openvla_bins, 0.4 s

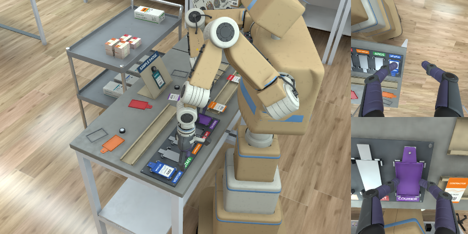R 125 -6 1773, 2 75 66, 48 -59 65, 42, tips 0 -30 145, 0 28 146. L 36 158 1300, 0 75 66, -29 63 -72, 53, tips 0 35 146, 0 -35 147. Base. Camera 1204, 0 -75 -66

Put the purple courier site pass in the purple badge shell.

128 122 123 128 128 128 111 128 128 129 128 129 128 128 128 128 128 128 128 108 128 128 128 128 128 128 128 128 128
